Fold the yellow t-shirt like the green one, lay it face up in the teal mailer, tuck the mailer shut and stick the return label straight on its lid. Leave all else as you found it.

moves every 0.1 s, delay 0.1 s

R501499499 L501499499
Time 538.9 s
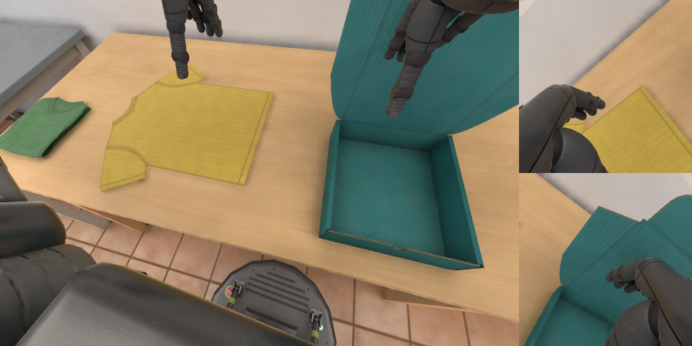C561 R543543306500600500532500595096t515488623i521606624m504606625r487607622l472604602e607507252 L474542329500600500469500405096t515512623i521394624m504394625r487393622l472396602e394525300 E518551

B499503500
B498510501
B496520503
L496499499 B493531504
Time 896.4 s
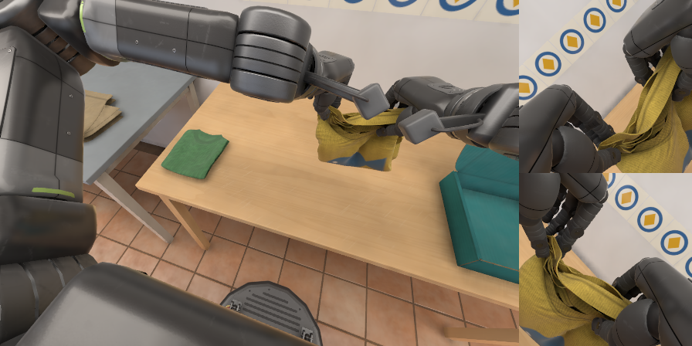C554 R557562320497593537494463593003t515538624i519557625m504555626r487549622l473551609e631538241 L533558327524593527439537430002t515467625i521450626m504449626r487453622l472451609e433521321 E518551

B497452500
B497447500
B497444500
B497440500
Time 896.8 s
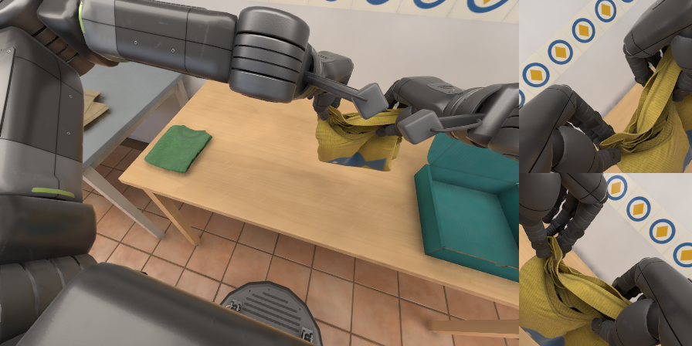C554 R556562319497593536494463593003t515538624i519557625m504555626r487549622l473551609e632537241 L533558328524593527439537430002t515467625i521450626m504449626r487453622l472451609e433521321 E518551

B497437500
B497434500
B496433500
B496431500
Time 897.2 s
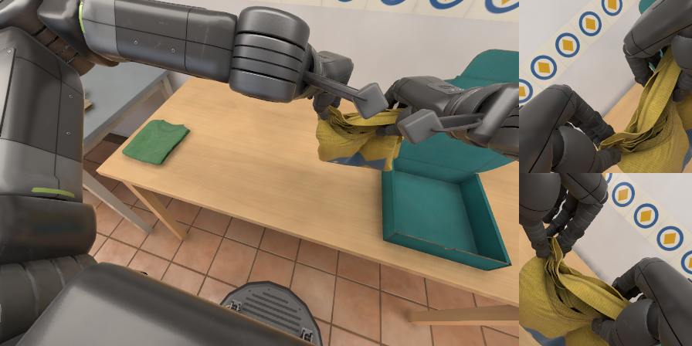C554 R556562319497593536494463593003t515538624i519557625m504555626r487549622l473551609e632537240 L533558328524593527439537430002t515467625i521450626m504449626r487453622l472451609e434521320 E518551

B496432500
B497433500
B496433500
B496435500
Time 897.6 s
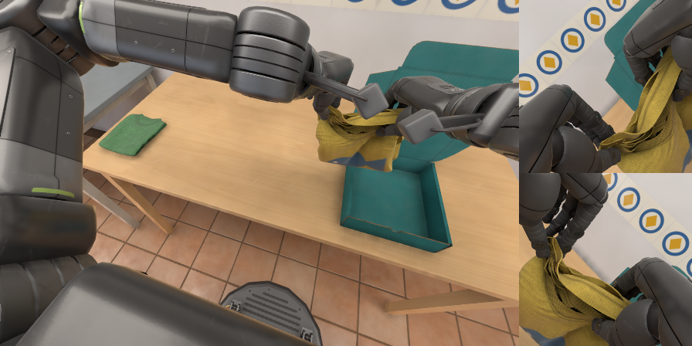C553 R556562320497593537494463593003t515538624i519557625m504555626r487549622l473551609e628537242 L533558328524593528439537430002t515467625i521450626m504449626r487453622l472451609e430522322 E518551

B497439500
B497443500
B497445500
B497450501
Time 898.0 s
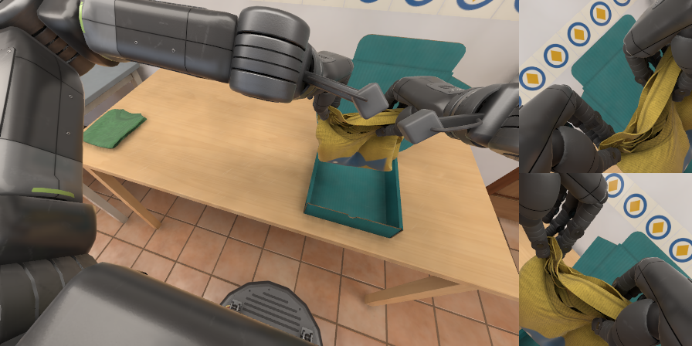C553 R556562320497593536494463593003t515538624i519557625m504555626r487549622l473551609e631537241 L532558328524593528439537430002t515467625i521450626m504449626r487453622l472451609e432522321 E518551

B498457500
B498462500
B498468500
B499475500
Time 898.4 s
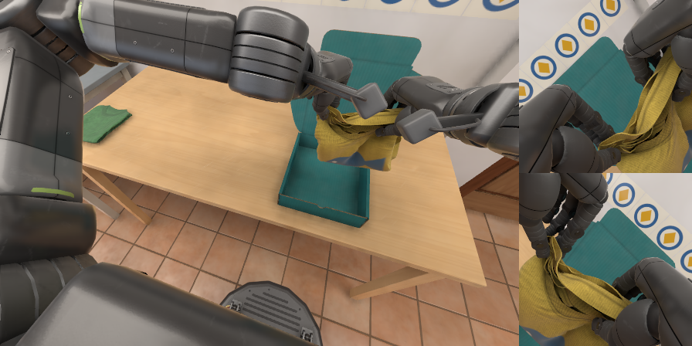C553 R556562320497593537494463593003t515538624i519557625m504555626r487549622l473551609e629537242 L532558328524593528439537430002t515467625i521450626m504449626r487453622l472451609e430522322 E518551

B499481500
B500488500
hold
hold
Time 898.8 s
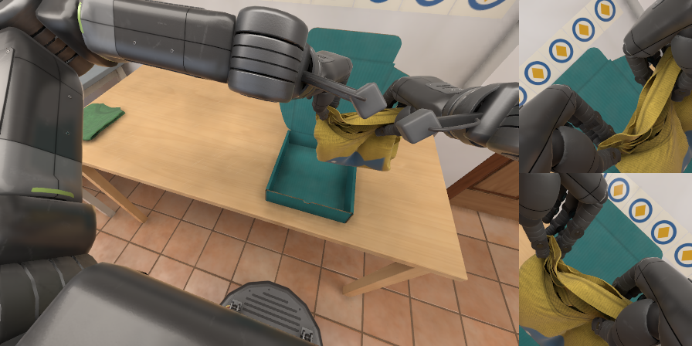C553 R556562320497593537494463593003t515538624i519557625m504555626r487549622l473551609e628537243 L532558328524593528439537430002t515467625i521450626m504449626r487453622l472451609e429522322 E518551

hold
hold
hold
hold
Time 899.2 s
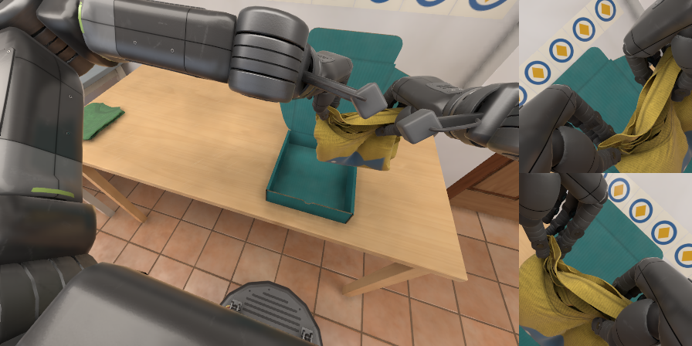C554 R556562319497593536494463593003t515538624i519557625m504555626r487549622l473551609e629537242 L533558328524593527439537430002t515467625i521450626m504449626r487453622l472451609e430521322 E518551

hold
hold
hold
hold
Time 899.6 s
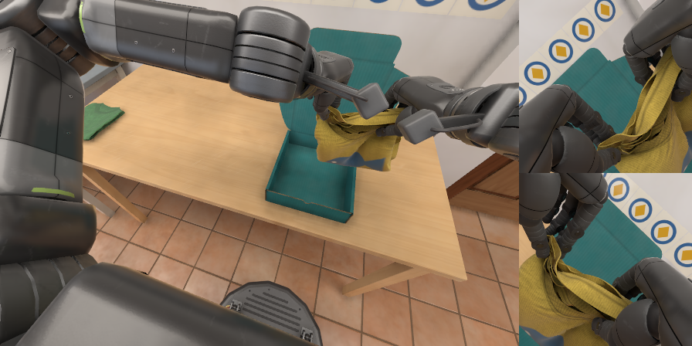C553 R556562319497593537494463593003t515538624i519557625m504555626r487549622l473551609e629537242 L533558328524593528439537430002t515467625i521450626m504449626r487453622l472451609e430521322 E518551

E497499
E479494
E453487
E432481
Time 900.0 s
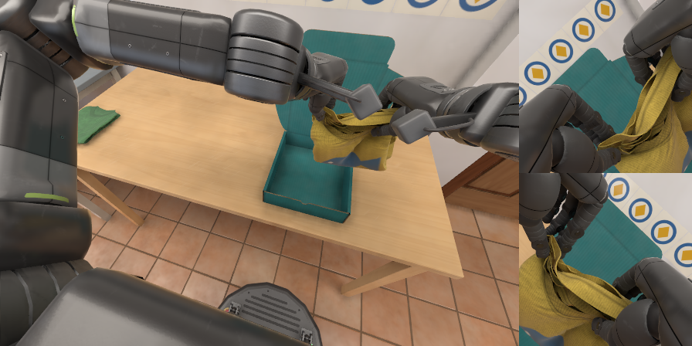C552 R550563323495593536487463592003t515538624i519557625m504555626r487549622l473551609e627538251 L525558329522593529444537426002t515467625i521450626m504449626r487453622l472451609e423522317 E514550

E430481
E450486
hold
hold
